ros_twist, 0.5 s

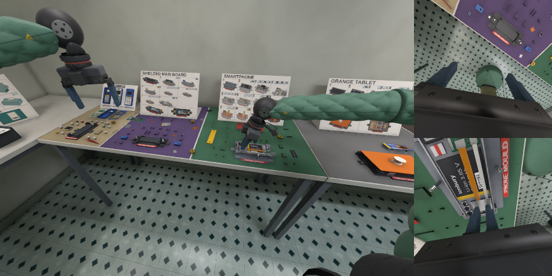R 614 -278 42, 9 23 -97, -94 35 0, 13. L 669 283 279, 0 0 -100, 0 -100 0, 110. Base. Camera 145 -16 486, 78 -14 -61, -17 -98 0

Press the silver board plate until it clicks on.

right_twist: {linear: {x: -0.001, y: -0.001, z: -0.012}, angular: {x: -0.40, y: 0.15, z: 0.00}}
right_gripper: {position: 0.000}
left_twist: {linear: {x: 0.000, y: 0.003, z: -0.001}, angular: {x: 0.00, y: 0.00, z: 0.00}}
left_gripper: {position: 0.110}
cmd_vel: {linear: {x: 0.000, y: 0.000}, angular: {z: -0.002}}
